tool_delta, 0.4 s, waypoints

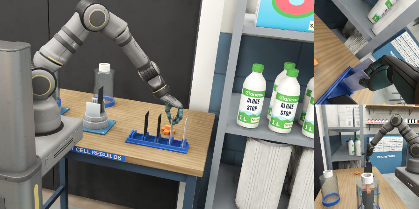R 106 546 1228, 0 100 0, 97 0 -23, 0, tips 13 33 104, 18 43 105, 3 44 105. Base. Camera 657, 3 37 93, 100 -8 0

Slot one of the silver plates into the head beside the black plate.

R507484362498500500501t501507498i499495498m500498499 B500500500
